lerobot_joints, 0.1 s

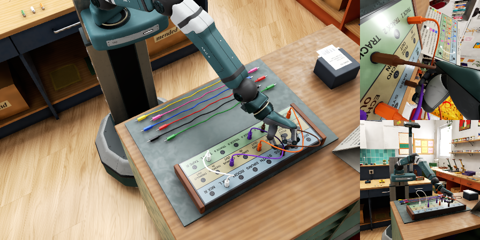R joints -27 64 68 -10 -62, 778 334 94, 70 -24 -67, 32 95 0, 0, tips 19 37 106, 19 56 107, 6 44 67. Torso joints 706. Base. Camera 1245 -135 1147, -56 16 -81, 38 92 -7
{"j1.pos": -26.6, "j2.pos": 63.9, "j3.pos": 68.2, "j4.pos": -9.7, "j5.pos": -61.6, "grip.pos": 0, "thumb_x.pos": 18.7, "thumb_y.pos": 37.3, "thumb_z.pos": 105.7, "index_x.pos": 18.8, "index_y.pos": 56.5, "index_z.pos": 106.9, "middle_x.pos": 6.4, "middle_y.pos": 43.7, "middle_z.pos": 67.1, "t1.pos": 705.5, "forward.pos": 0.0, "left.pos": 0.0, "turn_left.pos": 0.0}

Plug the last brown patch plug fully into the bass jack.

{"j1.pos": -26.6, "j2.pos": 63.8, "j3.pos": 68.2, "j4.pos": -9.5, "j5.pos": -61.5, "grip.pos": 16, "thumb_x.pos": 16.7, "thumb_y.pos": 24.3, "thumb_z.pos": 107.7, "index_x.pos": 16.8, "index_y.pos": 68.5, "index_z.pos": 106.9, "middle_x.pos": 6.4, "middle_y.pos": 43.4, "middle_z.pos": 70.5, "t1.pos": 705.6, "forward.pos": 0.0, "left.pos": 0.0, "turn_left.pos": 0.0}
